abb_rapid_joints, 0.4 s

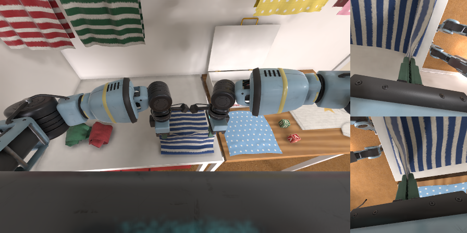R joints 107 34 -111 107 89 -72 -22, 413 -149 230, -12 0 -99, 99 6 -12, 2. L joints 86 21 -86 100 76 -90 -7, 404 45 231, -11 -1 -99, -99 -7 11, 2. Torso joints 469. Base. Head 0 55. Camera 144 0 736, 57 0 -82, 0 -100 0
T_ROB_R: MoveAbsJ [106.7,34.1,-111.2,106.6,89.0,-71.5,-21.6], vmax, fine, tool0;
T_ROB_R: g_MoveTo 2.0;
T_ROB_L: MoveAbsJ [86.4,21.0,-85.9,100.2,75.7,-90.3,-7.3], vmax, fine, tool0;
T_ROB_L: g_MoveTo 2.0;
Set_torso [469.1];
Set_base [0.0,0.0,0.0];
Set_head [0.0,54.9];

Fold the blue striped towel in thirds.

T_ROB_R: MoveAbsJ [102.4,28.7,-109.6,91.2,97.6,-75.4,-33.2], vmax, fine, tool0;
T_ROB_R: g_MoveTo 3.0;
T_ROB_L: MoveAbsJ [84.7,17.6,-84.8,85.7,81.7,-90.6,-18.5], vmax, fine, tool0;
T_ROB_L: g_MoveTo 3.0;
Set_base [0.0,0.1,0.0];
Set_head [0.0,54.8];
